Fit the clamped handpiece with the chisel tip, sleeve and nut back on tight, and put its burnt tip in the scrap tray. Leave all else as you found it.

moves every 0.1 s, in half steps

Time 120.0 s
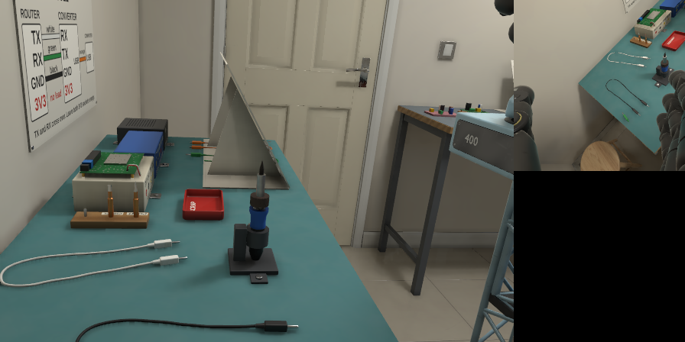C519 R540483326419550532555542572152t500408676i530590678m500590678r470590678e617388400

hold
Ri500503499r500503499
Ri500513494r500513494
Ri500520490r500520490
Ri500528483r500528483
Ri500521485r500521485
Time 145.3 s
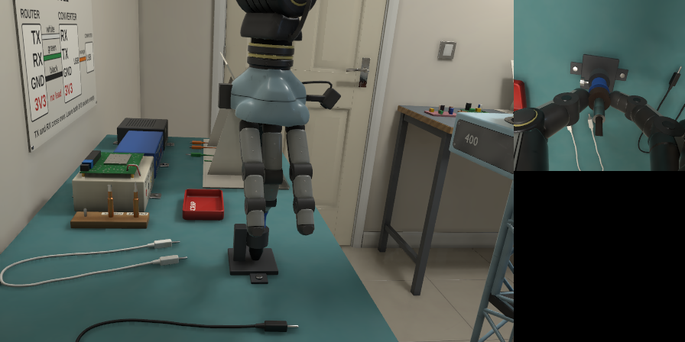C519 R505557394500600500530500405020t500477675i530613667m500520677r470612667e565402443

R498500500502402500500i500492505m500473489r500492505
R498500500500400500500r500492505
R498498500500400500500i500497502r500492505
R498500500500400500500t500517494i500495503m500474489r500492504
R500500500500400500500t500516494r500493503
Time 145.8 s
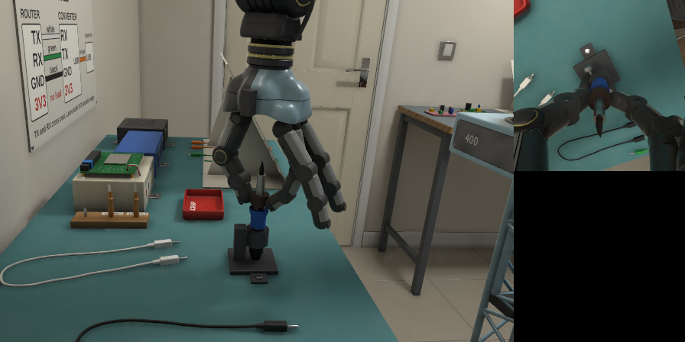C519 R505557394500600500591500458020t500477675i530606672m500521677r470601674e561407455

R500500500500400500500i500497501m500475489r500495502
R498500500500402500500i500498501m500475490r500496502
R498500500500402500500t500515494i500498501m500476490
R500500500500404500500i500496502
R500500500500404500500
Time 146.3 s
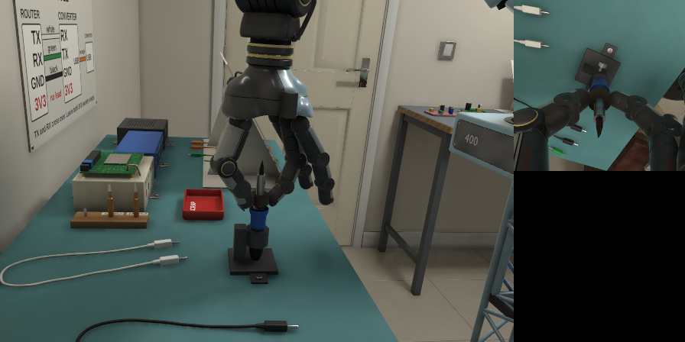C519 R505557394500600500584500555020t500477675i530599675m500521677r470594676e555415469

R500500500500404500500
R500500500500406500500
R500500500500408500500
R500500500500408500500t500515495i500498500
R500500500500410500500
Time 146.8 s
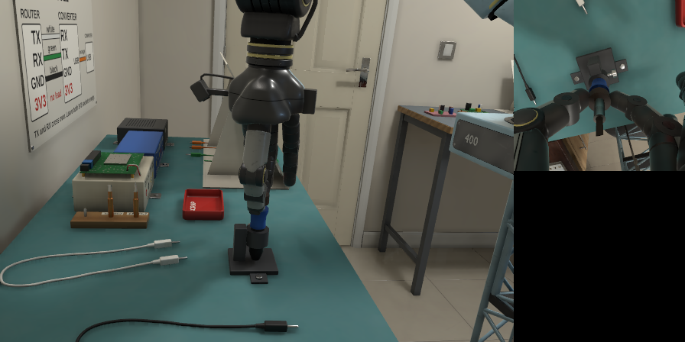C519 R505557394500600500512500599021t500477675i530596676m500521677r470594676e549426481

R500500500500410500500i500498501
R500500500500410500500m500477491
R500500500500408500500t500514495i500499501
R500502500500408500500m500478492e481552537
R500500500500412498500i500499500m500479492
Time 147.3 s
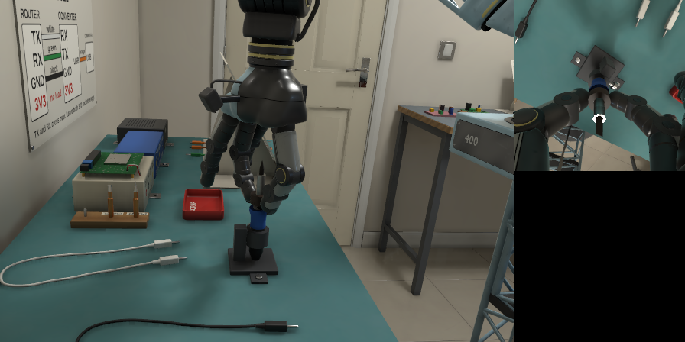C519 R505557394500600500433500575021t500477675i530595676m500521678r470594677e544438490

R500500500500414498500t500513495
R500502500500412500500m500480492
R500500500500412500500
R500500500500412498500m500481493
R500502502500414498500
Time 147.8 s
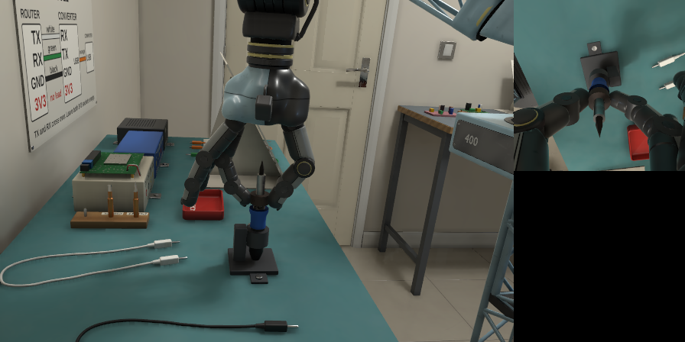C519 R505557394500600500400500503021t500477675i530594676m500521678r470594677e540450497

R500500502500414500500
R500500500500412500500
R500502500502412500500
R500502502502414500500e488540514
R500500500500416500500
